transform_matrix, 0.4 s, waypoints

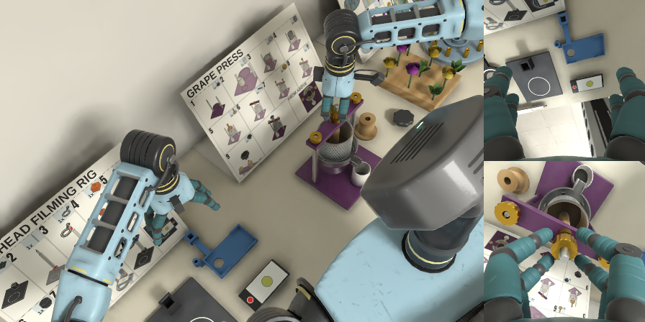R 452 -169 230, 0 0 -100, -68 73 0, 25, tips 18 -20 131, 19 21 131, -19 20 131, -19 -21 131. L 401 255 253, 0 0 -100, 0 -100 0, 112, tips 19 66 131, 19 -66 131, -19 -66 131, -19 66 131. Base. Camera -52 271 1014, 53 -20 -82, -51 -85 -13
right matrix: -0.730 -0.683 0.001 0.452 -0.683 0.730 0.001 -0.169 -0.001 0.000 -1.000 0.230; gripper: 0.025; thumb: 0.018 -0.020 0.131; index: 0.019 0.021 0.131; middle: -0.019 0.020 0.131; ring: -0.019 -0.021 0.131
left matrix: 1.000 0.000 -0.002 0.401 0.000 -1.000 -0.001 0.255 -0.002 0.001 -1.000 0.253; gripper: 0.112; thumb: 0.019 0.066 0.131; index: 0.019 -0.066 0.131; middle: -0.019 -0.066 0.131; ring: -0.019 0.066 0.131
base: 0.000 0.000 0.000

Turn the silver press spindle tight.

right matrix: 0.241 -0.971 -0.003 0.452 -0.971 -0.241 -0.001 -0.168 0.000 0.003 -1.000 0.230; ring: -0.019 -0.020 0.131
left matrix: 1.000 0.000 -0.003 0.401 0.000 -1.000 -0.001 0.255 -0.003 0.001 -1.000 0.253
